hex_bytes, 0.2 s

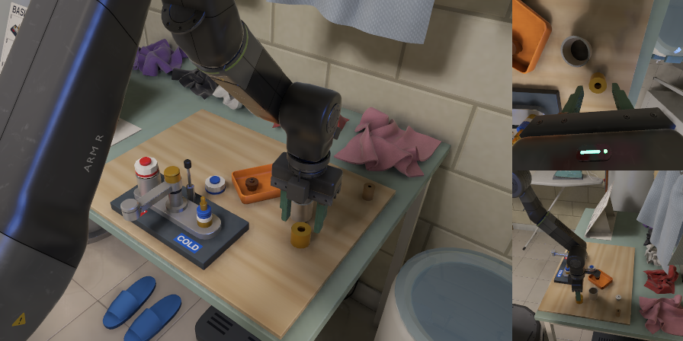R 87 548 562, 0 100 0, 88 0 -48, 53. Base. Camera 619, 0 61 79, 100 -1 0

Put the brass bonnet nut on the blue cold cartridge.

7F87F8844800800800845800800800
